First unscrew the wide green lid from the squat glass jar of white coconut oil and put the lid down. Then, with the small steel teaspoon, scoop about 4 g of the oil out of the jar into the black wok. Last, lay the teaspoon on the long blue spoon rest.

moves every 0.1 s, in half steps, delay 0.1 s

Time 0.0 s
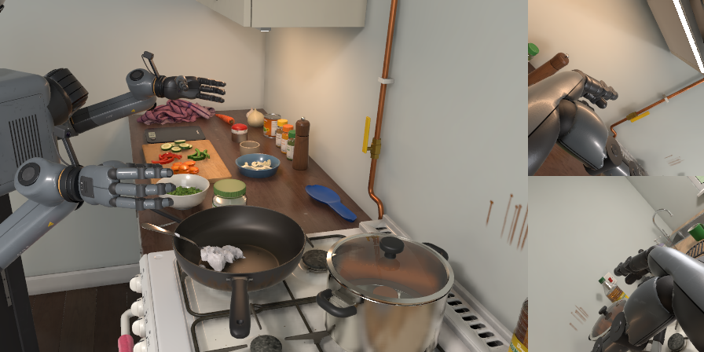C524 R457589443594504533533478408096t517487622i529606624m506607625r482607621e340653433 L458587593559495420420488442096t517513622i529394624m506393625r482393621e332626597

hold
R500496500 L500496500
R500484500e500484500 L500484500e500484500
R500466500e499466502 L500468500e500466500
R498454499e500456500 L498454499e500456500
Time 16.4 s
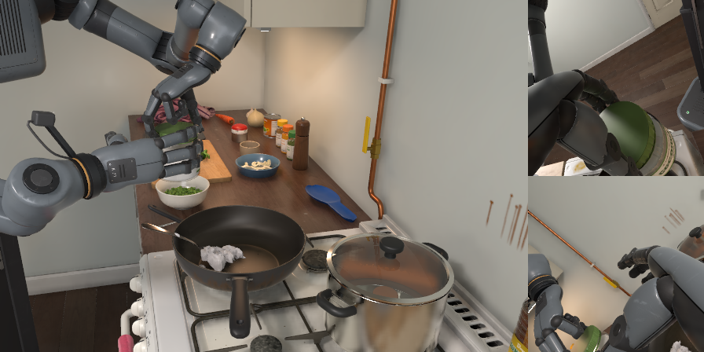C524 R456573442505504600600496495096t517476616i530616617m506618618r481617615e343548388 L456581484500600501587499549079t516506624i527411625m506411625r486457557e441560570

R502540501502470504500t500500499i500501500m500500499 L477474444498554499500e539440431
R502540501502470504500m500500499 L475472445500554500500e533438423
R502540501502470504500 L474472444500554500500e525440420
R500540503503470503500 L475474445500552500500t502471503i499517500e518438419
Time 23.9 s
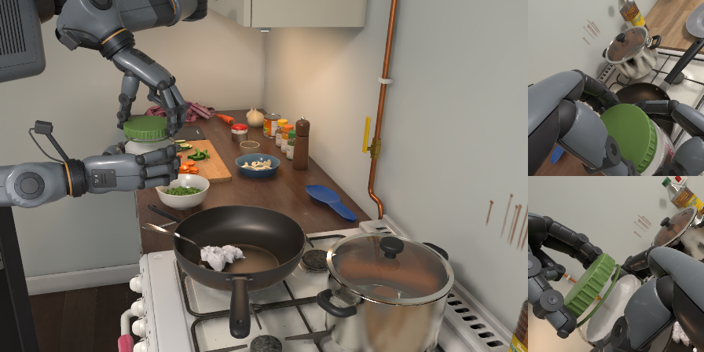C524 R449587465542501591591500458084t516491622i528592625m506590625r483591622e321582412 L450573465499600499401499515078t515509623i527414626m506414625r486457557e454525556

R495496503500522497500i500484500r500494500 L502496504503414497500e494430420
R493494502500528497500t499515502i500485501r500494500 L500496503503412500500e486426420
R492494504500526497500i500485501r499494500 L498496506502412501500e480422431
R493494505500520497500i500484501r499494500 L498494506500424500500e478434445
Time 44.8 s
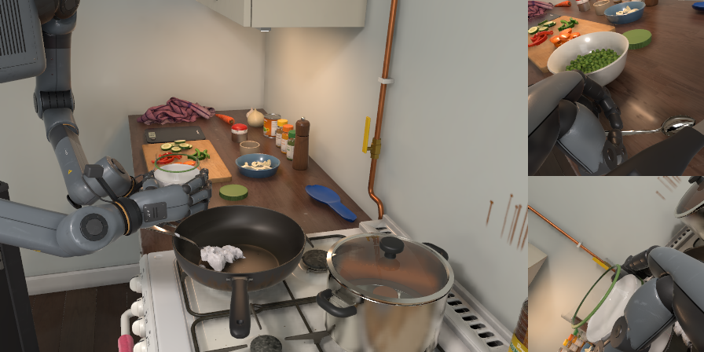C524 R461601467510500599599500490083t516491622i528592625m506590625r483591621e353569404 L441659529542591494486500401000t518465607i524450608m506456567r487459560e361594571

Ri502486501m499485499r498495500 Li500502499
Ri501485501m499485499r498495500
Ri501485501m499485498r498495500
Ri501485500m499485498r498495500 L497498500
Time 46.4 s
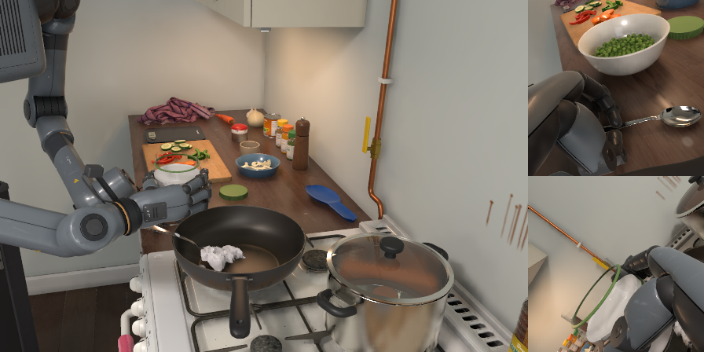C524 R461601467511500599599500489083t516491622i528592625m506590625r483591621e353569404 L437664531538592507519500402000t517467607i525445608m506456571r487460563e361595559

Ri501485501m499485499r498495500 Li501485501
Ri501485501m499485498r498496500 Lt500503500i500493501r500500501
Ri501485501m499485498r498496500 Li500498500
Ri501485500m499485498r498496500
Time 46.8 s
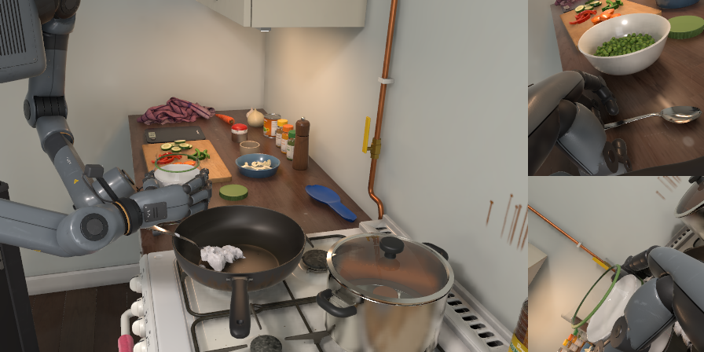C524 R461601467510500599599500490083t516491622i528592625m506590625r483591622e353569404 L436664531538592507519500402018t517477608i526429609m506456575r487460566e361595559

Ri501485500m499485498r498496500
Ri501485500m499485498r498496500 Li500501500
Ri501485501m499485498r498495500
Ri501486501m499485498r498495500
Ri501485501m499485499r498495500
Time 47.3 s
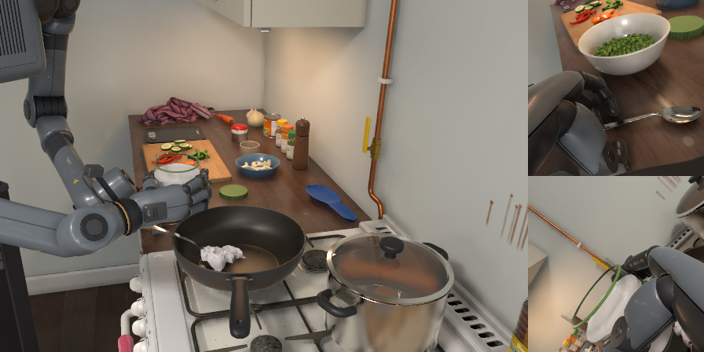C524 R461601467510500599599500490083t516491622i528592625m506590625r483591622e353569404 L436664531538592507519500402017t517477608i526430609m506456575r487460567e361595559

Ri501485501m499485499r498495500 L501500506499502502500
Ri501485500m499485498r498495500 L500498513499504504500
Ri501485500m499485498r498495500 L499500517499504507500e502500520
Ri501485500m499485498r498495500 L499500517499506507500
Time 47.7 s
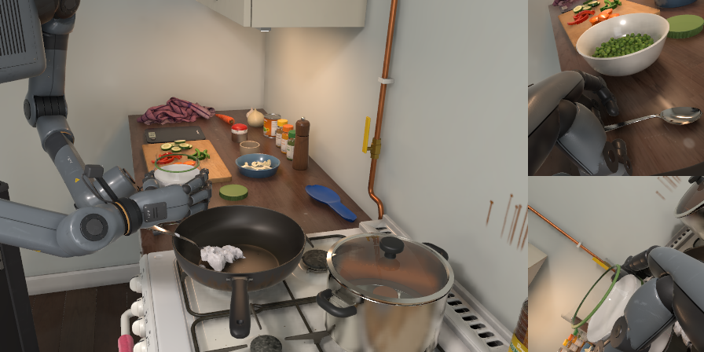C524 R461601467510500599599500490083t516491622i528592625m506590626r483591622e353569404 L437664532537593506518500402017t517477608i526430609m506456575r487460567e360595560

Ri501485501m499485498r498495500 L500502513
Ri501486501m499485498r498495500 L501502506
Ri501485501m499485499r498495500 L500502500
Ri501485501m499485499r498495500
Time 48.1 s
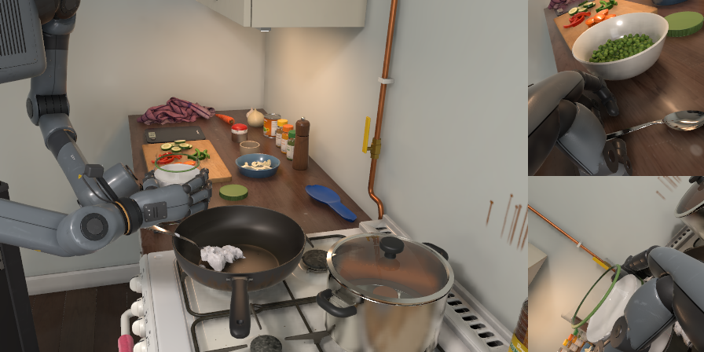C524 R461601467510500599599500490083t516491622i528592625m506590625r483591622e353569404 L436664535534594505515500401017t517477608i526430609m506456575r487460567e360595563

Ri501485500m499485498r498495500
Ri501485500m499485498r498495500 L499502502t500501500
Ri501485500m499485498r498495500
Ri501485501m499485498r498495500
Ri501486501m499485498r498495500 L500502503t500499500i500501500
Ri501485501m499485499r498495500 Lt500496500i500505500
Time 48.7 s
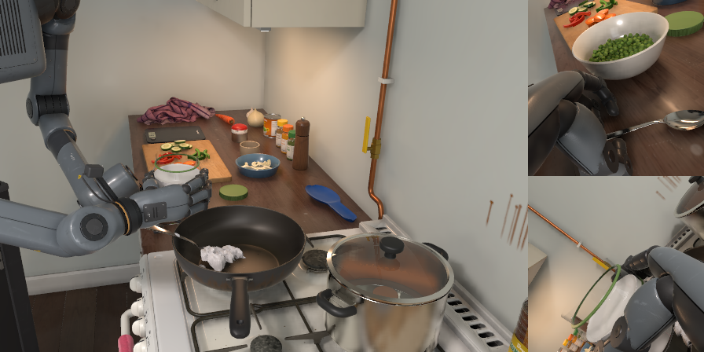C524 R461601467510500599599500490083t516491622i528592625m506590625r483591622e353569404 L436665534534594505515500401017t517477607i526430609m506456575r487460567e360595563

Ri501485501m499485499r498495500
Ri501485500m499485498r498495500 Lt500496500i500505500
Ri501485500m499485498r498495500 Li500505500
Ri501485500m499485498r498495500 Li500505500
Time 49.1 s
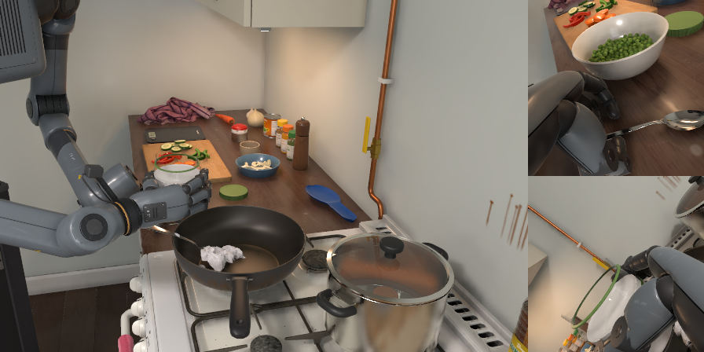C524 R461601467510500599599500490083t516491622i528592625m506590626r483591622e353569404 L437665535534594505515500401012t518474607i526435609m506456575r487460567e360595563

Ri501486501m499485498r498495500 Lt499498500i499505500
Ri501486501m499485498r498495500 Lt499497500i499505500
Ri501485501m499485499r498495500 Lt499496501i499505500
Ri501485501m499485499r498495500 Lt500496501i500505500
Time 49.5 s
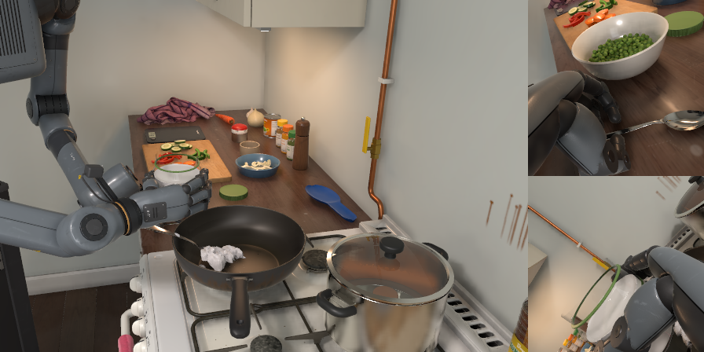C524 R461601467510500599599500490083t516491622i528592625m506590625r483591622e353569404 L437665535534594505515500401006t518472607i525442609m506456575r487460567e361595563

Ri501485500m499485498r498495500 Lt500496501i500505500
Ri501485500m499485498r498495500 Lt500496500i500505500
Ri501485500m499485498r498495500 Lt500496500
Ri501486501m499485498r498495500 Lt499500500i500501500
